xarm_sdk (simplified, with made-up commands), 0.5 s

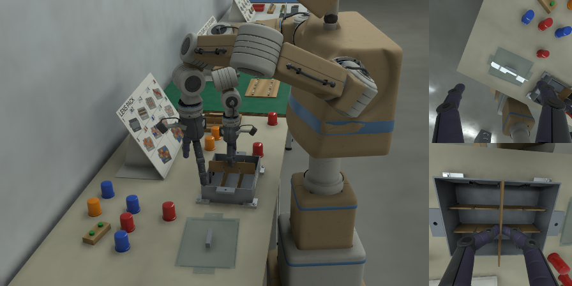R 293 -132 91, 1 6 -100, 22 97 6, 0, tips 0 -7 145, 0 6 146. L 402 249 307, 0 0 -100, 33 -95 0, 126, tips 0 75 146, 0 -74 147. Base. Camera 339 1329 933, 1 -89 -46, -100 1 -4
right.set_servo_cartesian([293.3, -131.9, 91.2, 176.4, -0.2, 167.5])
right.set_gripper_position(0)
right.move_thumb(0.0, -6.9, 144.9)
right.move_index(0.0, 5.9, 145.6)
left.set_servo_cartesian([401.5, 248.7, 306.5, 180.0, -0.1, 19.0])
left.set_gripper_position(850)
left.move_thumb(0.0, 74.6, 146.0)
left.move_index(0.0, -74.1, 146.5)
base.move(0.0, 0.0, 0.0)

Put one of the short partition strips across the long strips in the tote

right.set_servo_cartesian([292.7, -133.6, 81.7, 176.8, 0.1, 167.5])
right.move_thumb(0.0, 17.9, 129.7)
right.move_index(0.0, -30.2, 119.0)
